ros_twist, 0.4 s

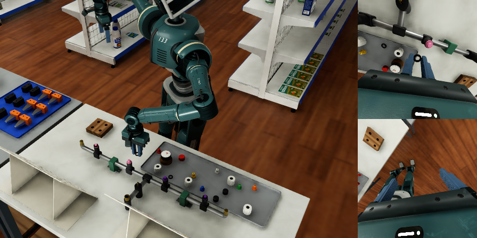R 300 -296 1226, 0 0 -100, 0 -100 0, 110. L 383 354 981, -1 0 -100, 62 -79 0, 20. Base. Camera 721 1441 2127, -34 -68 -65, -90 44 1

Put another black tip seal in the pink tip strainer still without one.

right_twist: {linear: {x: 0.000, y: 0.000, z: 0.000}, angular: {x: 0.00, y: 0.00, z: 0.00}}
right_gripper: {position: 0.110}
left_twist: {linear: {x: 0.109, y: 0.022, z: -0.005}, angular: {x: 0.00, y: 0.00, z: 0.15}}
left_gripper: {position: 0.016}
cmd_vel: {linear: {x: 0.000, y: 0.000}, angular: {z: 0.000}}
